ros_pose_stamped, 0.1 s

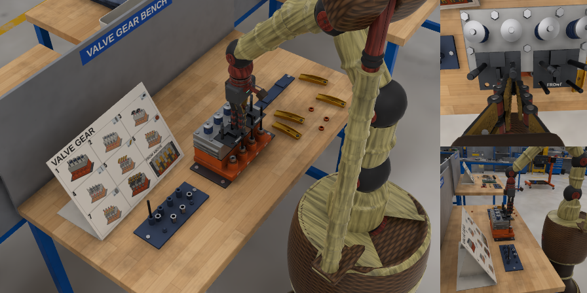R 483 -7 184, -1 0 -100, 16 -99 0, 6. Base. Camera -424 941 1451, 50 -47 -72, -70 -71 -2
pose: {position: {x: 0.4833, y: -0.0067, z: 0.1839}, orientation: {x: 0.997, y: 0.079, z: -0.004, w: 0.002}}
gripper: {position: 0.0064}
base: {forward: 0.0000, left: 0.0000, turn_left: 0.000}

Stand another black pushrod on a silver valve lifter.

pose: {position: {x: 0.4833, y: -0.0067, z: 0.1834}, orientation: {x: 0.997, y: 0.079, z: -0.003, w: 0.001}}
gripper: {position: 0.0196}
base: {forward: 0.0002, left: -0.0002, turn_left: 0.000}
